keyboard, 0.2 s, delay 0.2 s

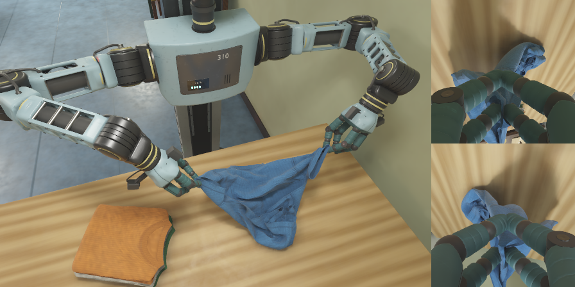R -58 543 280, 56 83 -1, -31 22 92, 0, tips 19 -1 131, 19 8 133, -19 8 133, -19 -8 133. L 338 542 396, -42 85 -32, 27 -22 -94, 0, tips 19 4 131, 19 -5 133, -19 -7 133, -19 7 133. Base. Camera 1567, 1 80 60, 100 -1 0

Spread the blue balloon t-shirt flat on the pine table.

R> d1 r21 s6 k2 l2 L> d4 r22 s4 k3 e1 j1
